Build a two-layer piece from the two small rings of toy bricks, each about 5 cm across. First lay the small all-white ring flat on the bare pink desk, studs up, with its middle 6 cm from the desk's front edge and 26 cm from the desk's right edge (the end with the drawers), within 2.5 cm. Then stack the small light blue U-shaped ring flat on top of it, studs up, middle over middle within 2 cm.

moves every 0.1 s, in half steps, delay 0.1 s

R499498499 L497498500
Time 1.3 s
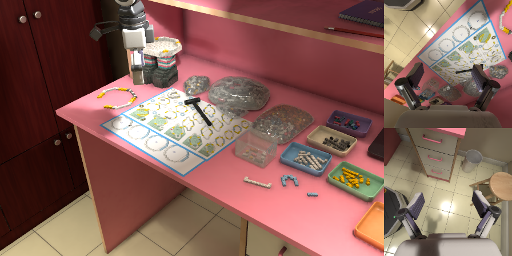C534 R528637282538566565590489458096e459539243 L462614481500600500492500600096e389532495

L501506511502506504500
L503518530503516508500
L510536555505528515500
L516548576508538521500
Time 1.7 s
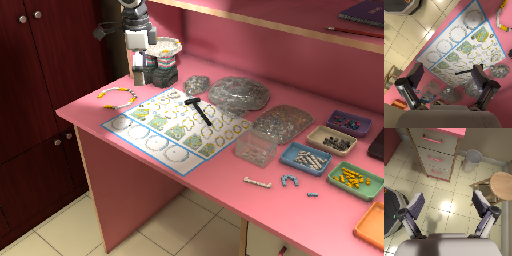C534 R528637282538566565590489458096e459539243 L462616483497600501497499600096e392532494

L519556587511546523500
L519556590514548523500
L519556592514550523500
R496498499 L519556592515552522500
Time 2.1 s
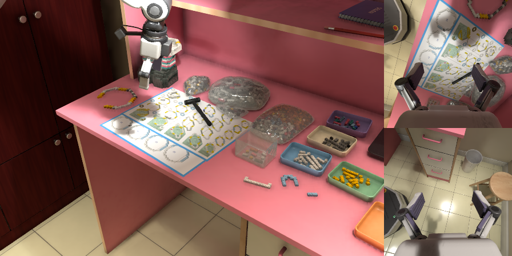C534 R528637282538566565590489458096e459539243 L467629502481597512531495595096e408533491

L521558594518554522500
L521558594518554522500
L522558595520554523500
L524556594521554521500
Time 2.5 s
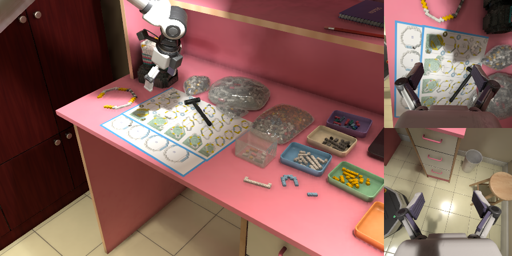C534 R528637282538566565590489458096e459538243 L471641522473592530564494576096e424541487

L524556594522556520500
L522554589521554519500
L518546578518546516500
L514532556513534512500
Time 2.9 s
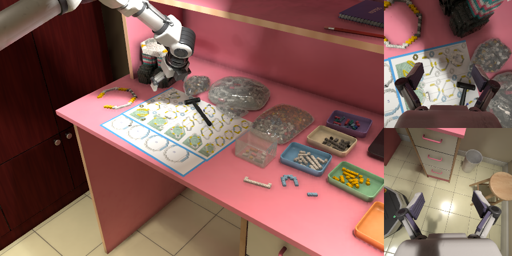C534 R528637282538566565590489458096e459538243 L476653540475582551588498547096e436554484

L509516532510522507500
hold
hold
L499498499
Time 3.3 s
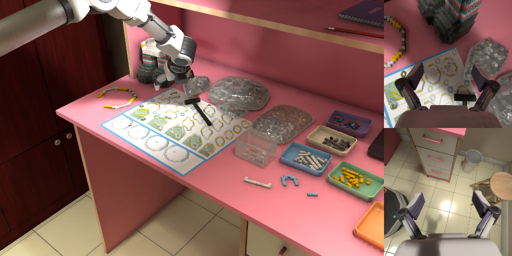C534 R528637282538566565590489458096e459538243 L478656546478578558593500536096e439561483

L499498499500500500500
hold
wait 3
L496496499
L494496497
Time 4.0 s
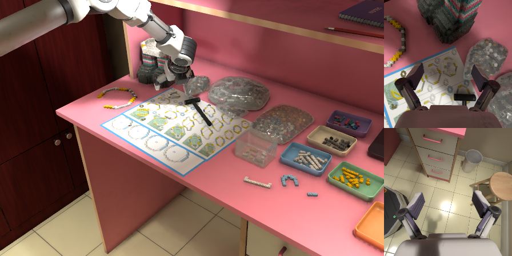C534 R528637282538566565590489459096e459538243 L478656546478578558593500536096e440561483

hold
L497496497
hold
hold
L499498499500500500460
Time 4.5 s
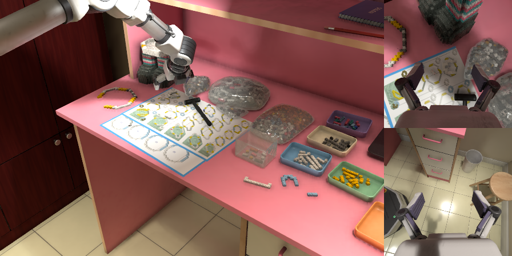C534 R528637282538566565590489458096e459538243 L477656546478578558593500536096e439561483

L497502500500500500460
L496504504500500500460
L496506507500500500468
L496506507
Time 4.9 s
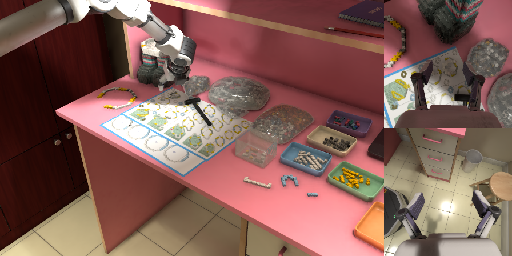C534 R528637282538566565590489458096e459538243 L477657547478578558593500536056e439562483

L496508504501498499500
L496508504
L496506504
L497506506
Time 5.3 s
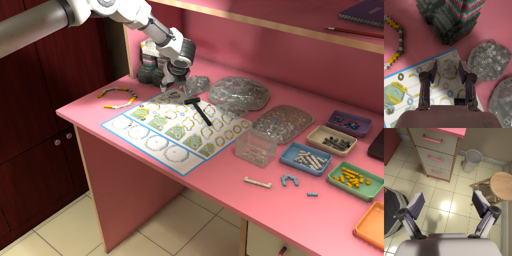C534 R528637282538566565590489458096e459538243 L477659548477578558593500536046e440564483

L497506506
L496508504500498500500
L497508503
L497508503
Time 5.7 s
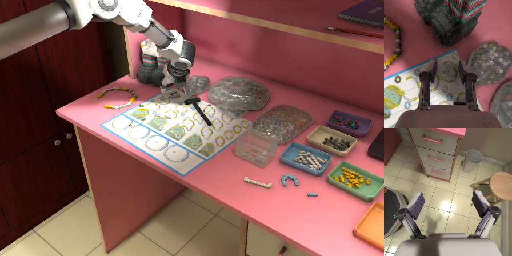C534 R528637282538566565590489458096e459538243 L477661550477578558593500537046e441566483

L497510500
L497508500
L499508499
L497510497
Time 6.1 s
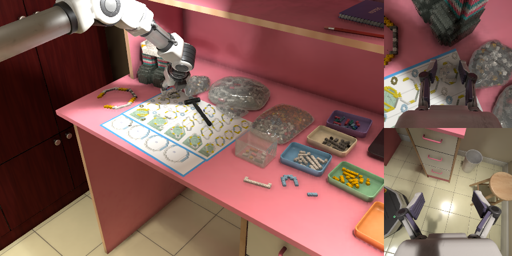C534 R528637282538566565590489458096e459538243 L477663550477578558593500537046e442569483

L497510497
L499498499
hold
L497498500
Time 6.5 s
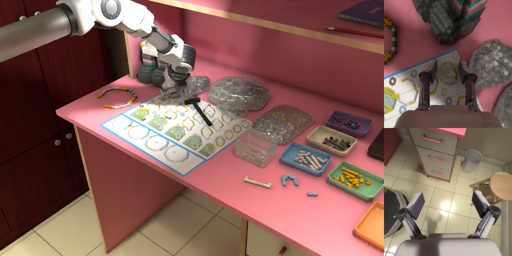C534 R528637282538566565590489458096e459538243 L477664550477578558593500537046e442570482

hold
hold
hold
L496496499
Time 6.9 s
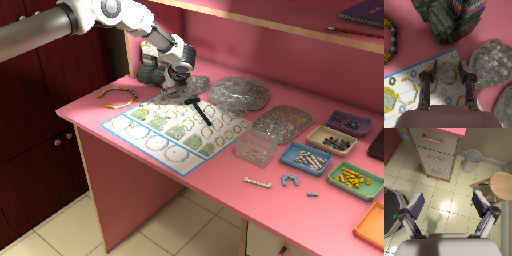C534 R528637282538566565590489458096e459538243 L477664550477578558593500537046e442569483

L496494499
hold
L497496497500500500486
hold
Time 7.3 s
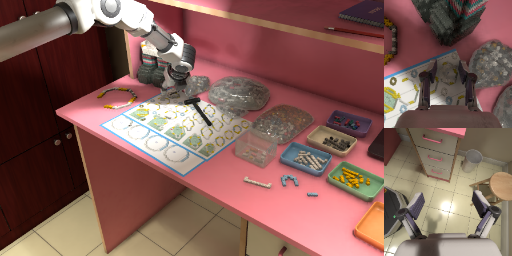C534 R528637282538566565590489459096e459538243 L477664550477578558593500537046e442569483

hold
L499496499
hold
L499490499500500500494
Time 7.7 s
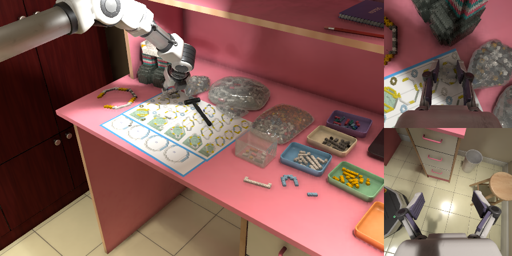C534 R528637282538566565590489459096e459538243 L477663550477578558593500537037e442569483

L497482497
L497472497
L497466497
L497476497
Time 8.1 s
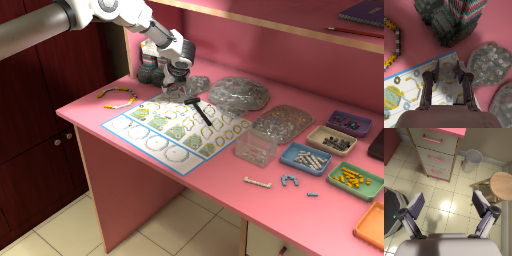C534 R528637282538566565590489459096e459538243 L477661550477578558593500537037e441566483

L499488499
hold
hold
hold
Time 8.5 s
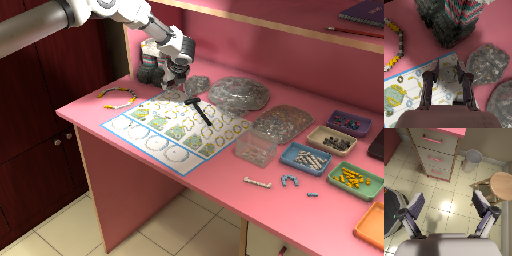C534 R528637282538566565590489458096e459538243 L477658550477578558593500537037e440564484

L507486480500506500500
L520474456500514500500
L533464430500522500500
L541460413500530500500
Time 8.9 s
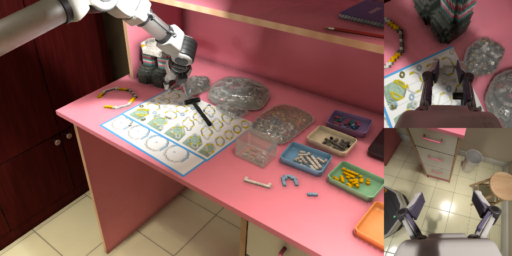C534 R528637282538566565590489459096e459538243 L479656547479578559594500533037e440561483

L544466403501536499500
L543478401501538499500
L541490400500538500500
L541496397497540500500
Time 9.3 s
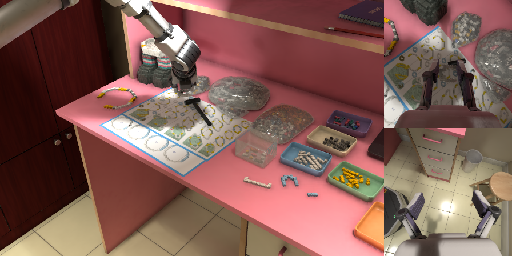C534 R528637282538566565590489459096e459538243 L489649526496577563600499507037e440549478

L541500394497540500500
L539500393497540500500
L538500392499540501500
L538500389499540501500
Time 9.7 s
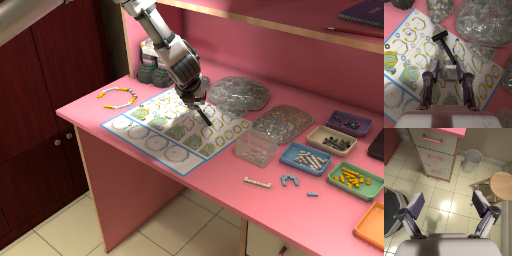C534 R528637282538566565590489458096e459538243 L498649504513578562598500479037e446542468

L538500389499540501500
L538500392499538504500
L539500390499538504500
L542500390500538506500
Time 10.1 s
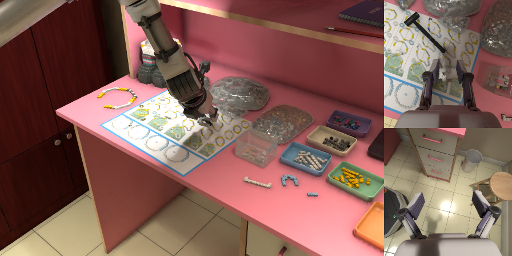C534 R528637282538566565590489458096e459538243 L506649482527578557589503454037e453537453

L545500393500538506500
L549500394500538506500
L555500396502536507500
L561500402502536507500
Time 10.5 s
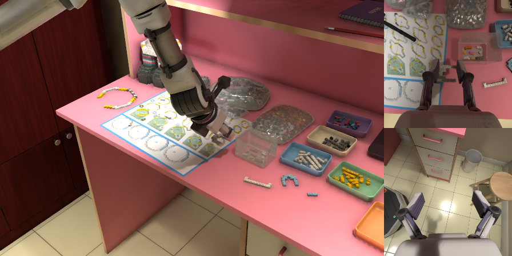C534 R528637282538566565590489458096e459538243 L516649460538578549574507433037e459535434

L567502404503536505500
L570502407500538506500
L567502413499540507500
L562502419496540507500
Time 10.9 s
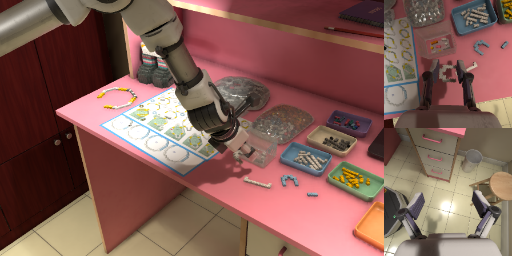C534 R528637282538566565590489458096e459538243 L529649441545579541554512417037e463538417

L554504428493540505500
L547508432492540503500
L541512440489540503500
L536516441487540502500
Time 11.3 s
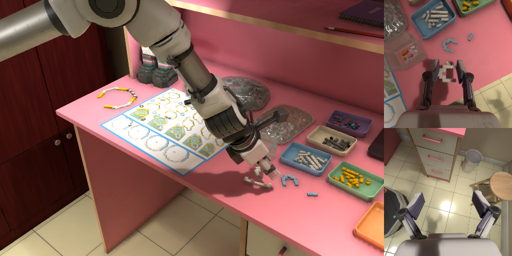C534 R528637282538566565590489458096e459538243 L540651426550583525529511405037e465542410

L534520444487540499500
L528522447487540496500
L526522450488538492500
L522518455490536491500
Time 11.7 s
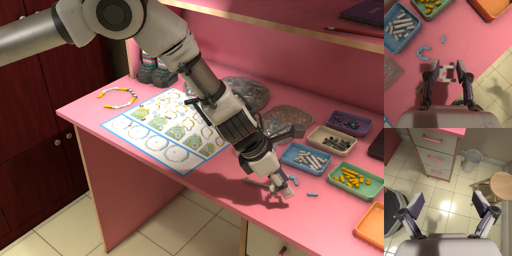C534 R528637282538566565590489458096e459538243 L547655415554584504502504400037e467547411

L519518458492534488500
L516518464495532485500
L511524472495522488500
L505530486497512492500
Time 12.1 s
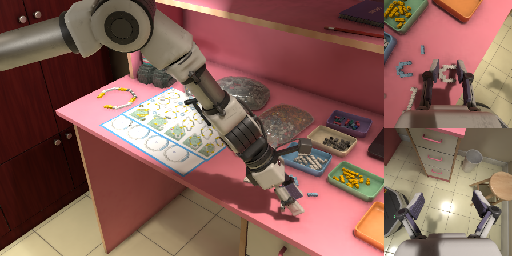C534 R528637282538566565590489458096e459538243 L551659406560579488480501402037e469553411

L500528494
L499514499
hold
L494500500
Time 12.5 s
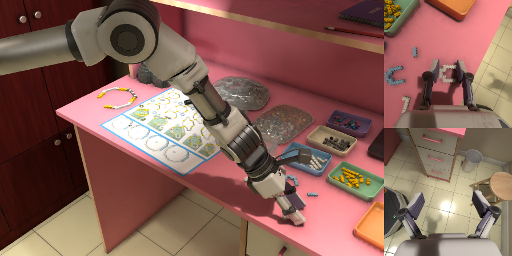C534 R528637282538566565590489458096e459538243 L552663405561578485477500403037e470558412

hold
L496500502
hold
hold
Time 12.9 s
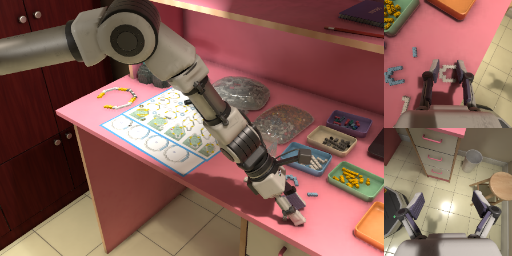C534 R528637282538566565590489458096e459538243 L552663405561578485477500403037e470559412

hold
hold
L493500502
L492500503
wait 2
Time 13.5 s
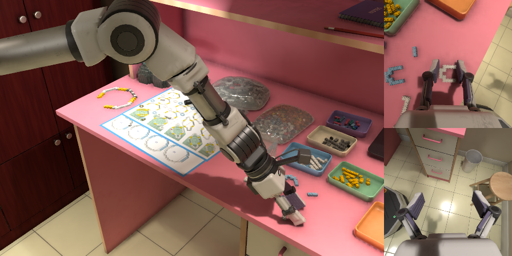C534 R528637282538566565590489458096e459538243 L552663405561578485477500403037e470558412

hold
L494500500500500500510
L494500500500500500509
hold
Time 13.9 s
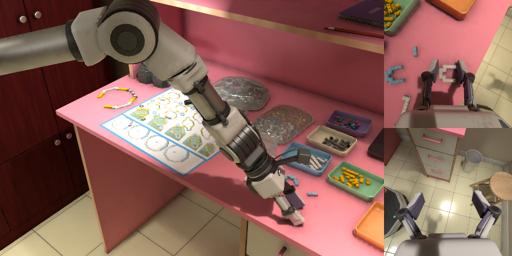C534 R528637282538566565590489458096e459538243 L552664405561578485477500403045e470558412

L496498502
L497492503
L495470509500494500500
L494454524500488500500
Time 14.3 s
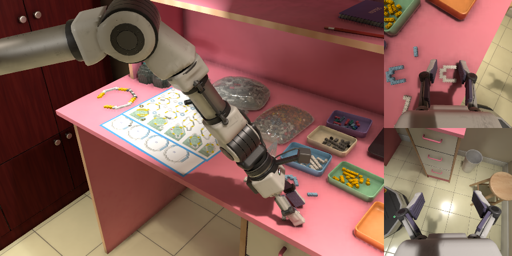C534 R528637282538566565590489458096e459538243 L552663406561578486477500403046e470558412

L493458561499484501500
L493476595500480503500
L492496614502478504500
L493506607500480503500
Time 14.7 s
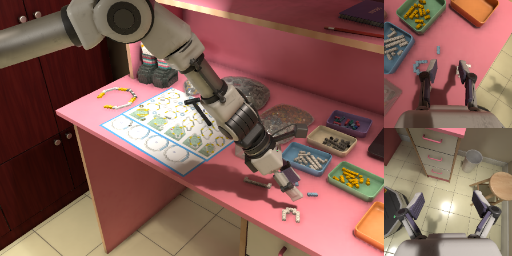C534 R528637282538565565590489458096e459538243 L552655419561579493489500401046e468552418

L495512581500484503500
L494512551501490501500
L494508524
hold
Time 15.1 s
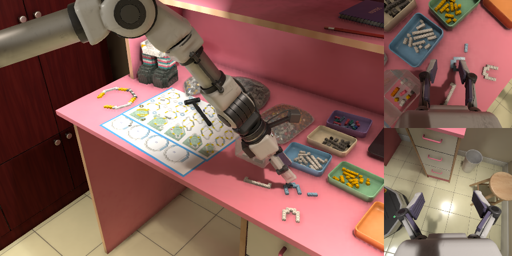C534 R528637282538566565590489458096e459538243 L552658434560580499498500400046e468554428

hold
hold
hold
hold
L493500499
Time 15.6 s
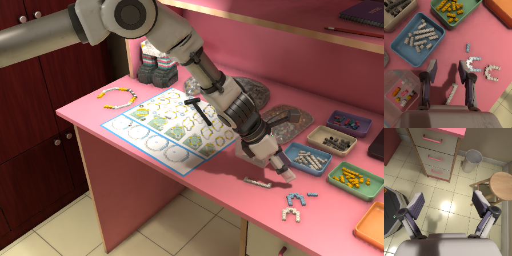C534 R528637282538566565590489458096e459538243 L552658435560580499498500400046e468554429

hold
hold
L499496480
L506490460500500497500
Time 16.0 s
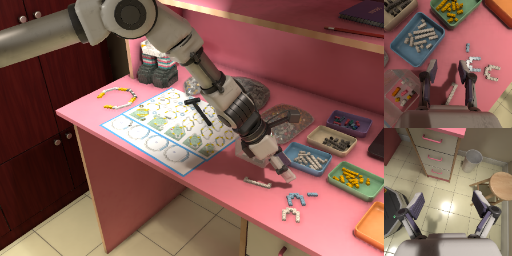C534 R528637282538566565590489458096e459538243 L552658435560580499498500400046e468554429

L514490437
L519496425500500497500
L515506435500500497500
L509510457
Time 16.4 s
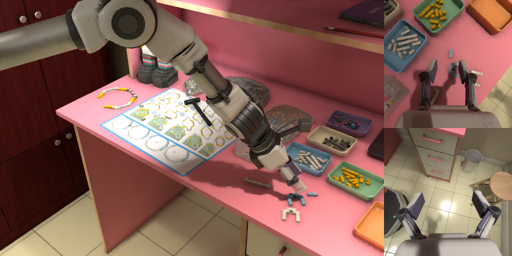C534 R528637282538566565590489458096e459538243 L556657421561579499498500400046e469555420

L502506480
hold
hold
L492500500
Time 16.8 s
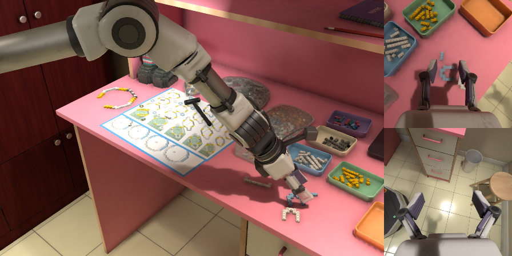C534 R528637282538566565590489459096e459538243 L558658418562579499499500400046e470557416

hold
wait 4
L493510502
L494522500500500500500
L494526500
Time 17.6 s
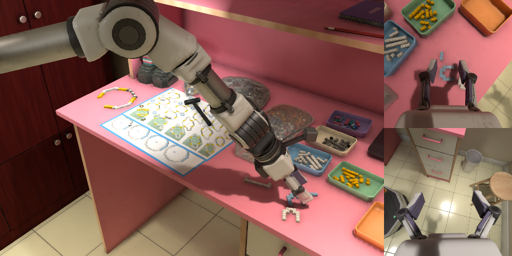C534 R528637282538566565590489458096e459538243 L557660418561579499498500400046e470558416

L494520500
L492514500
L492508500
hold
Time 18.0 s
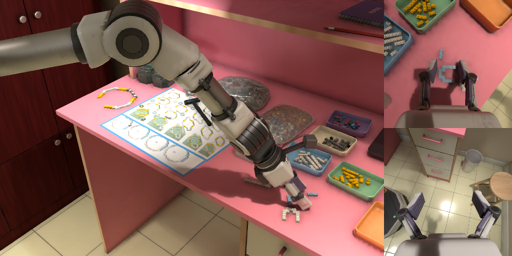C534 R528637282538566565590489458096e459538243 L558664417561579499498500400046e471562416

hold
hold
L492500500500500500486
hold
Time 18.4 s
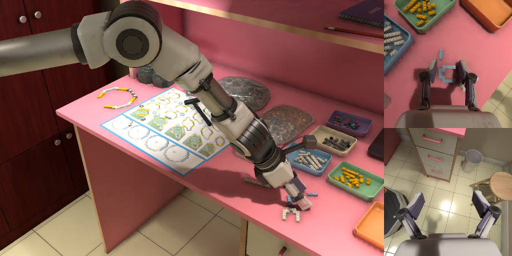C534 R528637282538566565590489458096e459538243 L558664417561579499498500400045e471562416

hold
hold
L493494502
L493488502501500499494
L492476500
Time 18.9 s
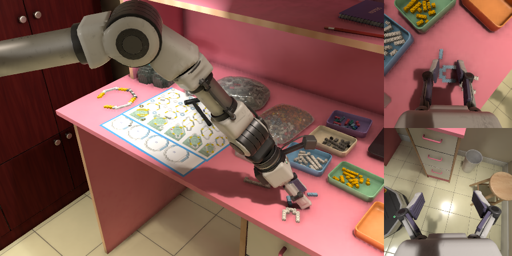C534 R528637282538566565590489458096e459538243 L557664418561579499498500400037e471562416

L493468499
L492470500
hold
hold
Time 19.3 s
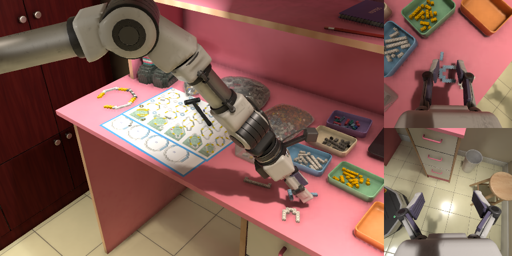C534 R528637282538566565590489459096e459538243 L558659417562579500498501400037e470557416

hold
hold
L486492485499506501500
L480488469497512500500
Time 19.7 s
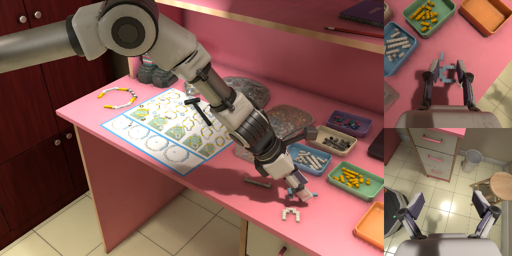C534 R528637282538566565590489458096e459538243 L557658418561579500498501400037e470557416

L475490453500520500500
L470500449500524500500
L472510456500520500500
L480518471499514501500
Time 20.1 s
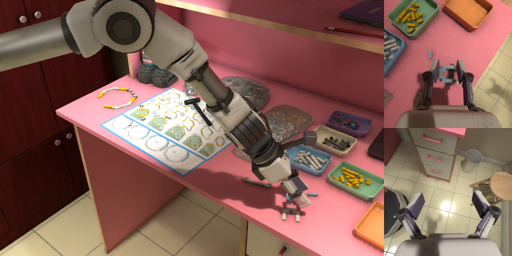C534 R528637282538566565590489458096e459538243 L554656409561579492486501401037e469553412

L486524485
L491524495
L494518500499500499500
L496510502
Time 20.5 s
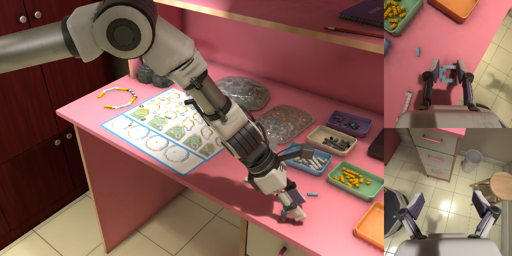C534 R528637282538566565590489458096e459538243 L552661405559580488480500402037e470556411

L493506502
L493506502
L494506500
hold
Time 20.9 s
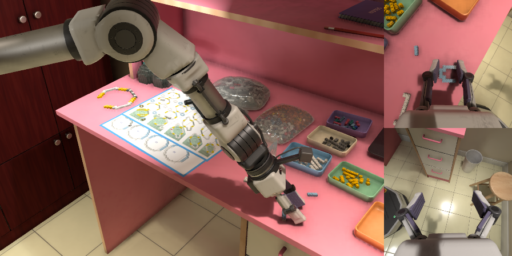C534 R528637282538566565590489458096e459538243 L552662405560579488480500402037e470557411

hold
L496500502
hold
hold
hold
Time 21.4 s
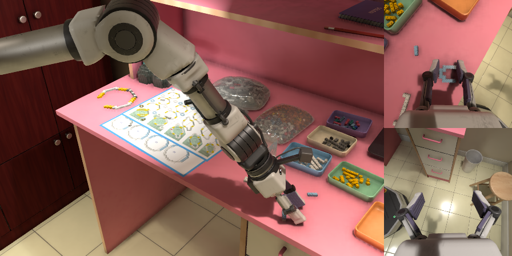C534 R528637282538566565590489458096e459538243 L552662405560579488480500402037e470558411

hold
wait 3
L494498500500500500513
hold
hold
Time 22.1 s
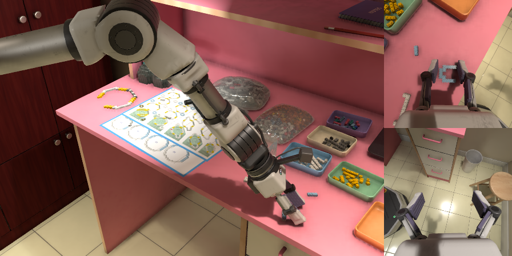C534 R528637282538566565590489458096e459538243 L552662405560579488480500402048e470557411

hold
L494496500
L493484502500500497500
L490466502501500496540
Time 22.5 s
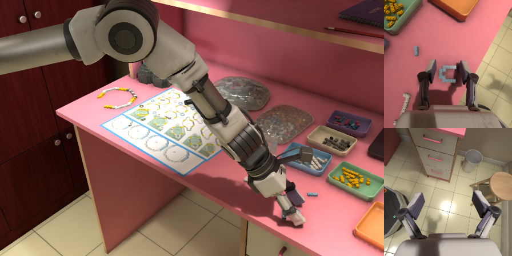C534 R528637282538566565590489458096e459538243 L552662405560579488480500402050e470557411

L482442505501500496540
L472426504500500497540
L458424508499500499535
L452436508
